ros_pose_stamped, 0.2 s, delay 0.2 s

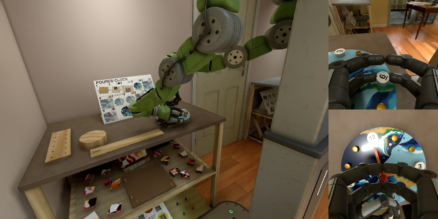R 482 79 928, 10 -3 -99, -27 -96 0, 0, tips 18 -7 130, 18 6 130, -18 7 130, -18 -7 130. L 371 73 899, -25 -92 -30, -97 26 0, 0, tips 18 10 128, 18 -5 126, -18 -17 131, -18 17 131. Base. Camera -230 537 1211, 81 -47 -34, -51 -86 -5
right_pose: {position: {x: 0.4822, y: 0.0787, z: 0.9285}, orientation: {x: 0.989, y: -0.137, z: 0.052, w: 0.006}}
right_gripper: {position: 0.0000}
right_thumb: {thumb_x: 0.0184, thumb_y: -0.0068, thumb_z: 0.1300}
right_index: {index_x: 0.0184, index_y: 0.0062, index_z: 0.1300}
right_middle: {middle_x: -0.0184, middle_y: 0.0067, middle_z: 0.1303}
right_ring: {ring_x: -0.0184, ring_y: -0.0066, ring_z: 0.1302}
left_pose: {position: {x: 0.3710, y: 0.0728, z: 0.8986}, orientation: {x: 0.490, y: -0.639, z: 0.361, w: 0.470}}
left_gripper: {position: 0.0000}
left_thumb: {thumb_x: 0.0184, thumb_y: 0.0104, thumb_z: 0.1277}
left_index: {index_x: 0.0184, index_y: -0.0053, index_z: 0.1264}
left_middle: {middle_x: -0.0184, middle_y: -0.0168, middle_z: 0.1308}
left_ring: {ring_x: -0.0184, ring_y: 0.0165, ring_z: 0.1308}
base: {forward: 0.0000, left: 0.0000, turn_left: 0.000}

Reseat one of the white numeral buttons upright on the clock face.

right_pose: {position: {x: 0.4822, y: 0.0787, z: 0.9284}, orientation: {x: 0.989, y: -0.137, z: 0.052, w: 0.006}}
right_thumb: {thumb_x: 0.0184, thumb_y: -0.0048, thumb_z: 0.1292}
right_index: {index_x: 0.0184, index_y: 0.0035, index_z: 0.1292}
right_middle: {middle_x: -0.0184, middle_y: 0.0042, middle_z: 0.1293}
right_ring: {ring_x: -0.0184, ring_y: -0.0037, ring_z: 0.1296}
left_pose: {position: {x: 0.3709, y: 0.0729, z: 0.8983}, orientation: {x: 0.490, y: -0.639, z: 0.361, w: 0.470}}
left_gripper: {position: 0.0121}
left_thumb: {thumb_x: 0.0184, thumb_y: 0.0140, thumb_z: 0.1307}
left_index: {index_x: 0.0184, index_y: -0.0141, index_z: 0.1310}
left_middle: {middle_x: -0.0184, middle_y: -0.0118, middle_z: 0.1308}
left_ring: {ring_x: -0.0184, ring_y: 0.0122, ring_z: 0.1308}
